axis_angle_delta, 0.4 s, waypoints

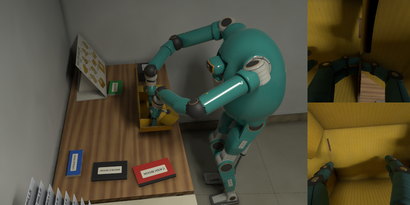R 493 -72 45, 0 1 -100, 0 100 1, 126, tips 0 -71 146, 12 70 148, -12 74 146. L 513 94 24, 28 -1 -96, 0 100 -2, 0, tips 0 10 128, 12 -5 130, -12 -5 130. Base. Camera 567 1420 1238, -5 -78 -62, -100 8 -3

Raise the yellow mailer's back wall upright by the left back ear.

right position: -2.5 -1.2 8.5; rotation: 0.75 0.31 -0.58 19.4; gripper: 12.6; thumb: 0.0 -0.4 -0.1; index: 0.0 0.5 -0.1; middle: 0.0 0.1 0.0
left position: -0.1 0.0 -0.9; rotation: 0.19 0.92 -0.33 0.6; thumb: 0.0 -1.4 -0.9; index: 0.0 1.3 -0.9; middle: 0.0 1.0 -0.6
base: 0.0 0.0 0.0
